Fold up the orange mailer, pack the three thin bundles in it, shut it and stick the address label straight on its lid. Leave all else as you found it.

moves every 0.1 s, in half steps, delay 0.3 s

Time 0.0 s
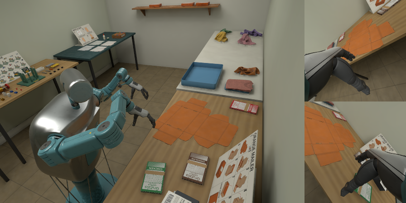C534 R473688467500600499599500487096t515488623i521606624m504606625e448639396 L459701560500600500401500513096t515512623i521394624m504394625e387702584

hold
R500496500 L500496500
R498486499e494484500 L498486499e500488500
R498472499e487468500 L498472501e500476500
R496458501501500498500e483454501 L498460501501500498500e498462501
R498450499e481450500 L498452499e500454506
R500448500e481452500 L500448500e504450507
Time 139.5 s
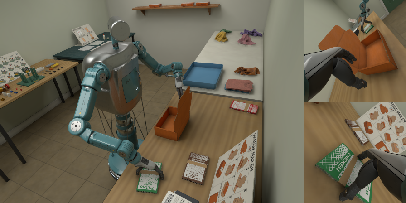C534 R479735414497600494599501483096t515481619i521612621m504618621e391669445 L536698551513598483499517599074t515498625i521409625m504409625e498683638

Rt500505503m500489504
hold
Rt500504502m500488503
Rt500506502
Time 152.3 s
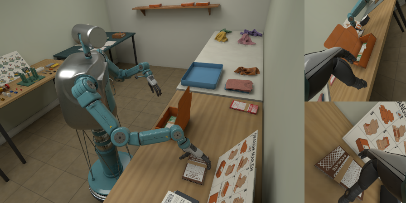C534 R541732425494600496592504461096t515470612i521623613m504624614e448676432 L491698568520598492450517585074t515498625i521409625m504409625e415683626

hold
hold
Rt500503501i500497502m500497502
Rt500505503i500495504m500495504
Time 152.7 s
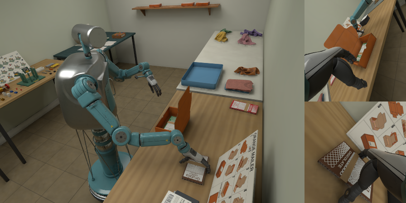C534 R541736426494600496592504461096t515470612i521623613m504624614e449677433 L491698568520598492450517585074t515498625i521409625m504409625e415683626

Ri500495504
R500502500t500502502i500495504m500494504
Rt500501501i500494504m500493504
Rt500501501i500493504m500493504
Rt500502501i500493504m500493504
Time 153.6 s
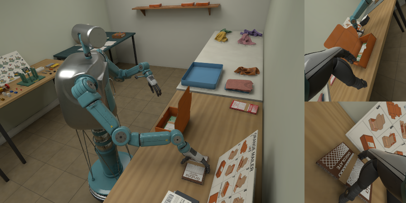C534 R541735425496600495592502461096t515476617i521614620m504619619e448677433 L491698568520598492450517585074t515498625i521409625m504409625e415683626

Rt500503502m500490504
Rm500490504
Rt501502501m500490504
Rt501503502m500490504
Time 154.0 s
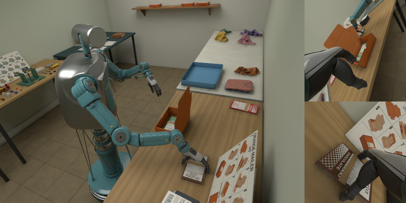C534 R541735425496600495592502461096t515480619i521615619m504618621e448677433 L491698568520598492450517585074t515498625i521409625m504409625e415683626

Rt500505503m500489504
Rt500505503
Rt500507503m500488503
Rt500506502
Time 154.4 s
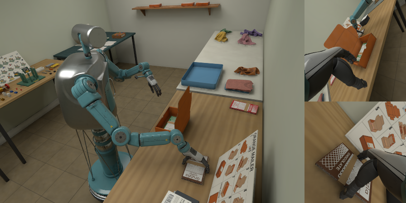C534 R542735425497600495592501461096t515483621i521615619m504617622e448677433 L491698568520598492450517585074t515498625i521409625m504409625e415683626

Rt500505502
Rt501500500
Rt500499500
Rm501491503
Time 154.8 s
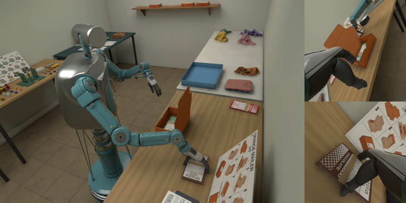C534 R542735425497600495592501461096t515489624i521615619m503615622e448677433 L491698568520598492450517585074t515498625i521409625m504409625e415683626

Rt500504501i500498501m501494501
Rt500520504i500488504m501488502
Rt501534504i500480506m501483503
Rt501537503i500478506m500481503
hold
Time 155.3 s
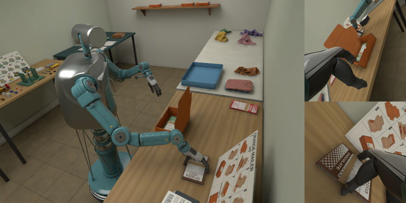C534 R541735425497600495592501461096t515491624i521613620m504614622e448677433 L491698568520598492450517585074t515498625i521409625m504409625e415683626

R496510501
R496500501
R496484501i499478505
R498458501
R500438500
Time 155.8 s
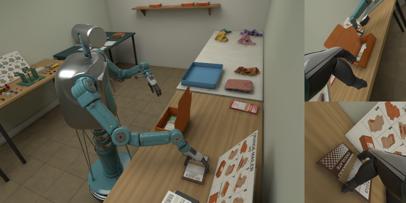C534 R541734425496600495592502461096t515494625i521612620m504612622e448677433 L491698568520598492450517585074t515498625i521409625m504409625e415683626

R500454500
R500482500
hold
hold
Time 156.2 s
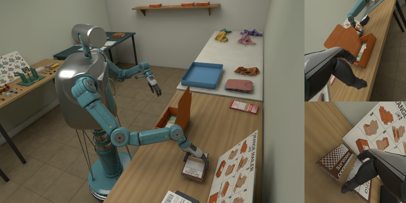C534 R541725425495600496592503461096t515493625i521611620m504611623e448675430 L491698568520598492450517585074t515498625i521409625m504409625e415683626

R484484491
R465464479500502500500
R440446469
R421438472
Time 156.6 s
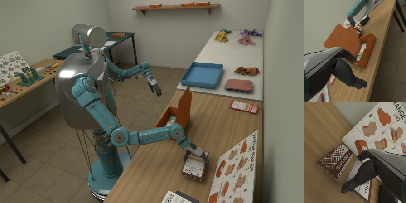C534 R540724425494600496592504461096t516493625i521611620m504611623e447675429 L491698568520598492450517585074t515498625i521409625m504409625e415683626

R406446494499502502500
R395460520e420500453
R393478543e421504465
R395490556e427508480
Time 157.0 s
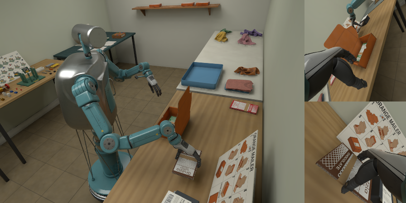C534 R524712420495600496591503459096t516493625i521611620m504611623e433676418 L491698568520598492450517585074t515498625i521409625m504409625e415683626

R397498563501502502500
R400500568
R406502576
R419502586500502500500
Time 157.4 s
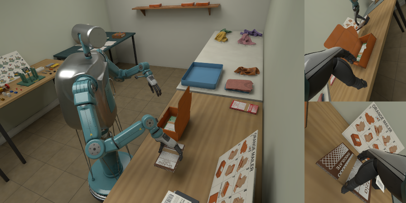C534 R502709431494600496591503459096t516493625i521611620m504611623e417677413 L491698568520598492450517585074t515498625i521409625m504409625e415683626

R447502599
R479502611501502502500
R514504613
R539504610
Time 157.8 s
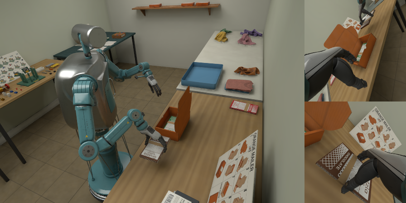C534 R485710451495600496591503458096t516493625i521611620m504611623e410683418 L491698568520598492450517585074t515498625i521409625m504409625e415683626

R553504608t499535502i500480505
R557502607
R560502606e573502589
R560504604e567494588
